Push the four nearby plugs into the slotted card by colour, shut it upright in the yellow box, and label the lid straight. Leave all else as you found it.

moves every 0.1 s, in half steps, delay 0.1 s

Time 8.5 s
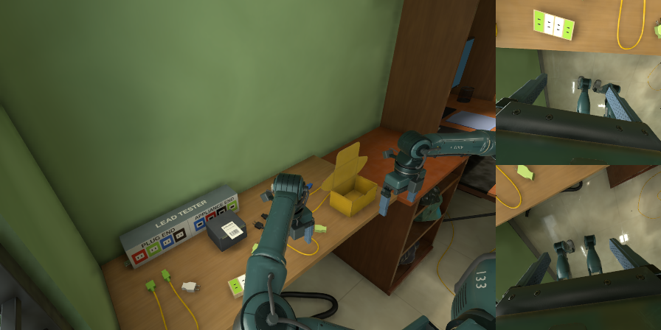C533 R602651409500600500591500542110e676609416 L515656378500600500590500543110e496610306

hold
R500496500 L500496500
R500486500e500486500 L500486500e500486500
R500474500e500472500 L500474500e500472500
R500462500e500462500 L500462500e500462500
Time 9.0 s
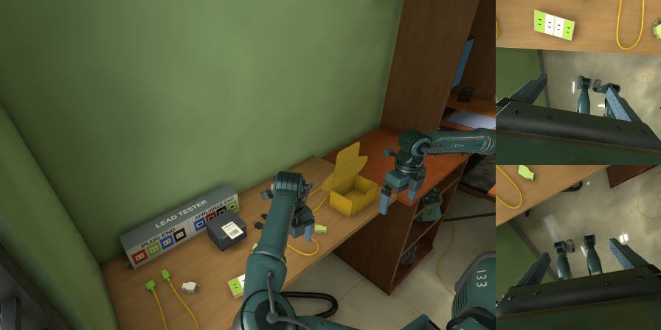C533 R602649409500600500591500542110e676608416 L515653378500600500590500543110e496609306

R500454500e498458499 L500454500e500458500
R500450500e498454499 L500448500e502456501
R500454500e498458499 L500452500e502458501
R500460500e500462500 L500460500e500460500
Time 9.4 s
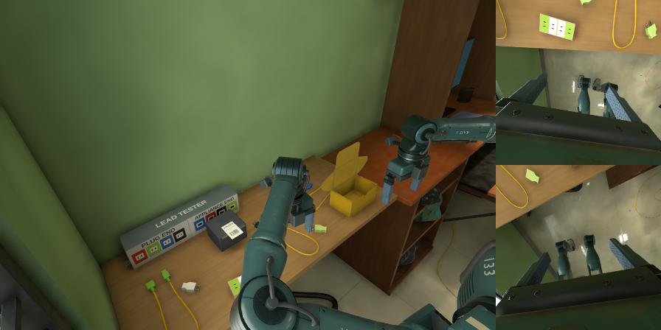C533 R602639409500600500591500542110e676599416 L515643378500600500590500543110e496600306

R500462500e500462500 L500464500e500462500
R500464500e500462500 L500466500e500464500
R500462500e500462500 L500462500e500462500
R500462500e500462500 L500462500e500462500
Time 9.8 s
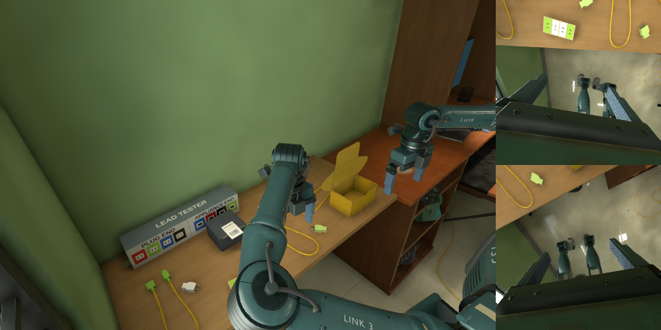C533 R602630409500600500591500542110e676590416 L515635378500600500590500543110e496592306

R500464500e500462500 L500464500e500462500
R500464500e500462500 L500462500e500462500
R500464500e500462500 L500462500e500462500
R500464500e500464500 L500464500e500464500
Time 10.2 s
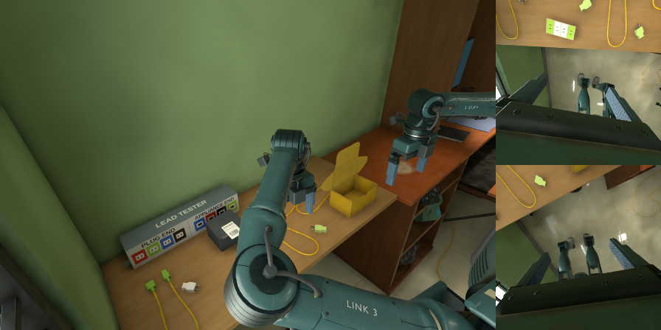C533 R602622409500600500591500542110e676582416 L515626378500600500590500543110e496583306

R500464500e500464500 L500466500e500464500
R500466500e500464500 L500466500e500464500
R500472500e501468503 L500472500e498466499
R500486500e501478503 L500486500e498478499
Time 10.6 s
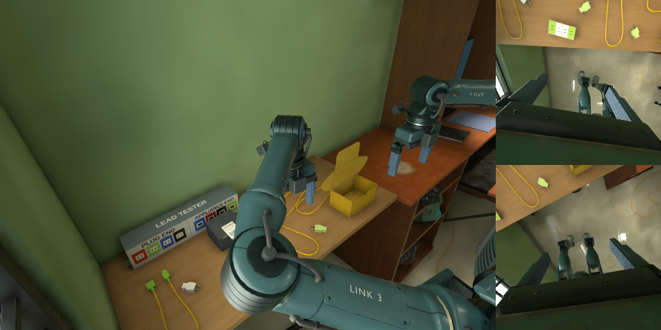C533 R602614409500600500591500542110e676574416 L515619378500600500590500543110e496575306

R500496500
hold
hold
hold
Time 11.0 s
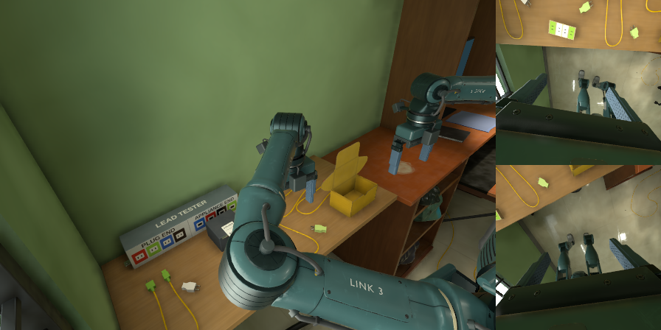C533 R602613409500600500591500542110e676571416 L515618378500600499590500543110e496573306

hold
B503500501
B510501503
B521502506
B533503510
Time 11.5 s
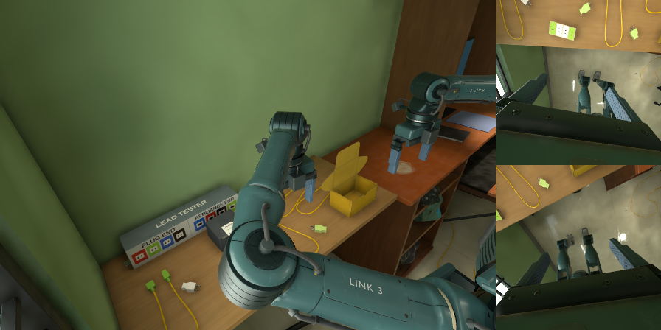C533 R601613410500600500591500542110e675571418 L514617378500600500590500543110e495573307

B543504513
B551505515
B557506517
B561507519
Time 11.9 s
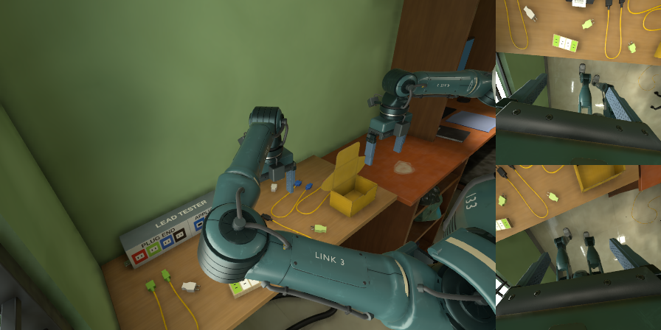C533 R590613422500600500589500545110e662571435 L504618388500600500589500546110e486573317

B564507520
B565507520
B564507519
B560507518
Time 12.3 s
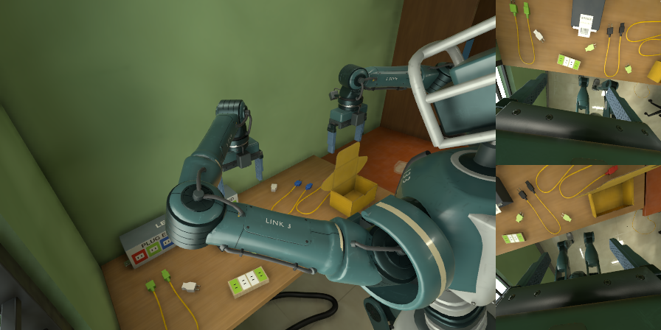C533 R566613446500600500586500551110e639571461 L482618406500600500585500552110e471573333

B555506517
B548505515
B540504512
B530503509
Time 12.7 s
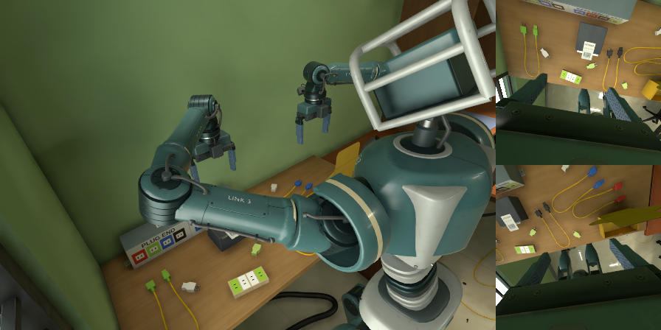C533 R546613464500600500583500555110e618571482 L464618420501600500583500556110e456573346

B521502506
B509501503
hold
hold
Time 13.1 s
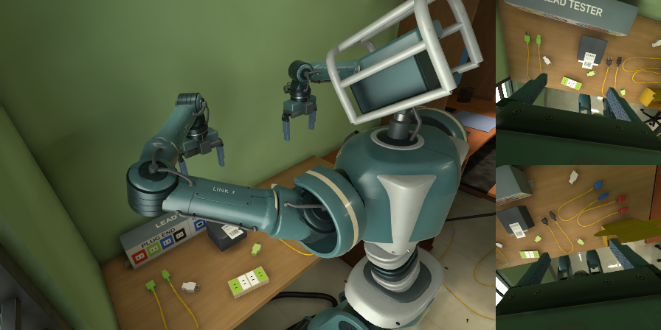C533 R537613471501600500582500557110e609571490 L457618425501600499582500558110e450573351

hold
hold
hold
hold
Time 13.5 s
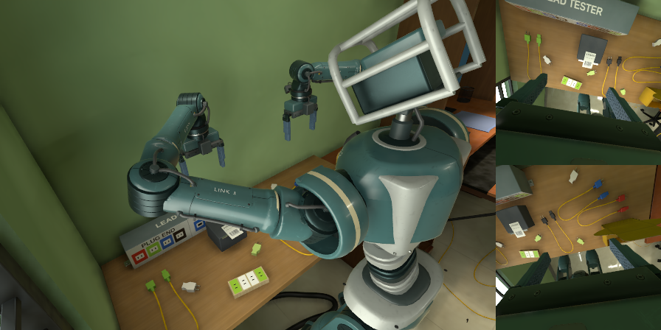C533 R538613470500600500582500557110e609571490 L457618424500600500582500558110e451573350

L524518504504496502460
L548538510505490504460
L571554513507486505460
L587564516508482506460
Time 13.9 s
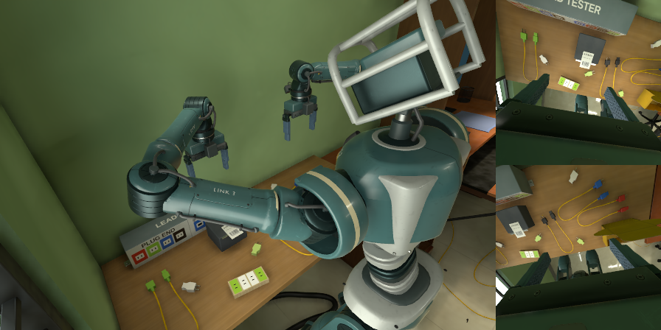C533 R538613470500600500582500557110e609571490 L461620425499600501580500560103e450573351

L593570516509482508464e503496538
L591568517509482508500e507492553
L592570518508480508500e509494569
L591570516508480508500e516496583
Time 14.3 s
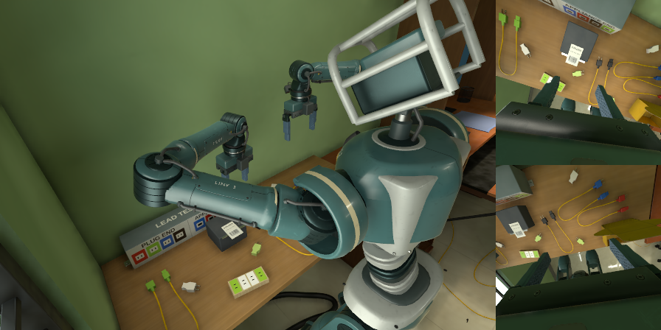C533 R538613470500600500582500557110e609571490 L482636429492599507571501571063e451573359

L591570516509482508500e524498595
L591568516509482508500e534504607
L593568516508480508500e546510616
L591568517508480508500
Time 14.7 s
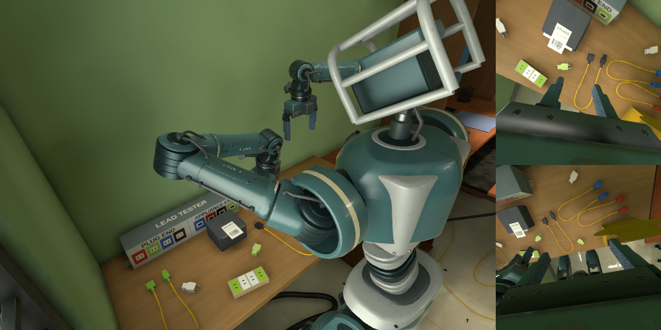C533 R538613470500600500582499557110e609571490 L502651432484598511560501580054e456573380

L591570517508480508500
L591568516507480509500
L591566516507482509500
L591566516507482509500
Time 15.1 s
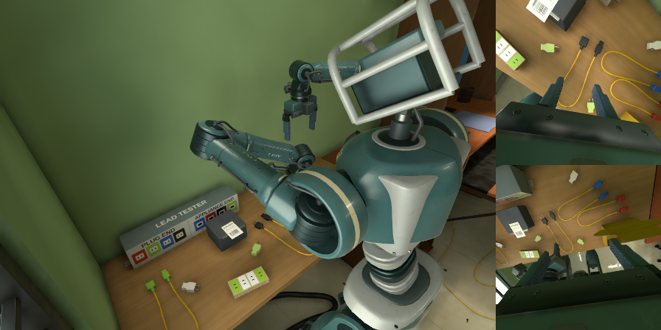C533 R538613470500600500582499557110e609571490 L522666436475596513548501588054e472579407

L589566515507482509500
L590566513505482509500
Re500500500 L584570512505484509500e591592542
L570570511503486508500e566616520
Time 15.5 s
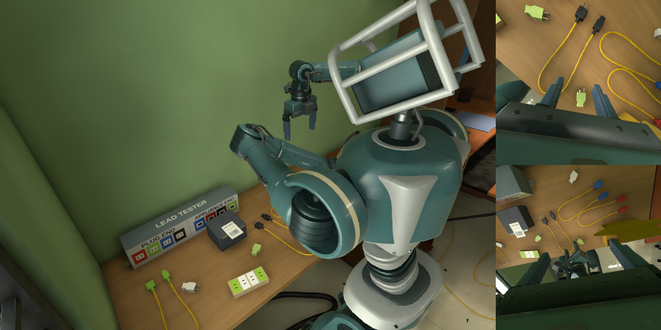C533 R538613470500600500582499557110e609571490 L541681439466593513535500594054e495593424

L545558506502490505500e536600503
L524542504e518568495
L510522502e504532495
Le501510498
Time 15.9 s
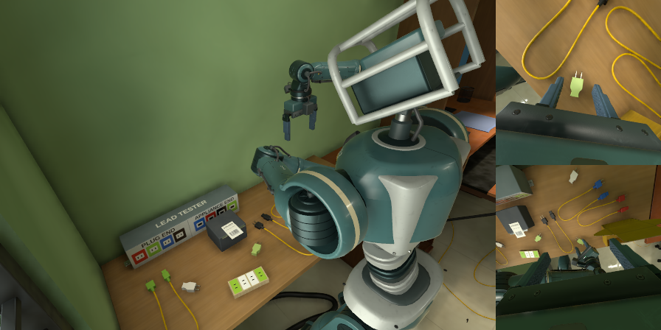C533 R538613470500600500582500557110e609571490 L552694441461591511528500596054e506613426

hold
hold
L498510499e497512497
L498524499e499528493
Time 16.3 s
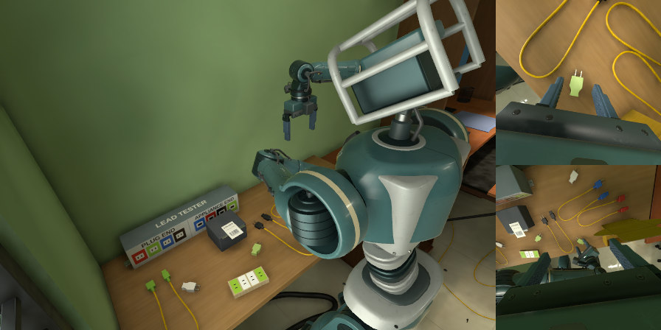C533 R538613470500600500582500557110e609571490 L553694441461591511528500596054e506615426

L500534500e498542488
L500538500e500550485
L500534500e497540486
L501522498e498528488
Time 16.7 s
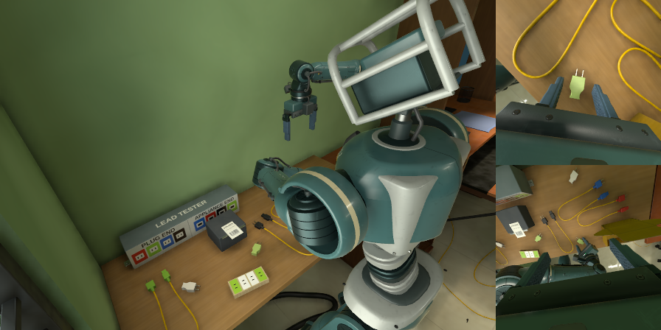C533 R538613470500600500582500557110e609571490 L553701441461591511528500596054e505623423

L500510500
hold
hold
L501500498500500500460
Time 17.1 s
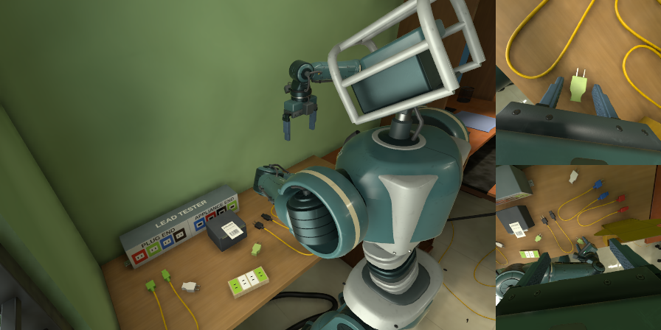C533 R538613470500600500582500557110e609571490 L553704441461591511529500596054e505627422

L501500498500500500460
L500500500500500500460
L500500500500500500460
hold
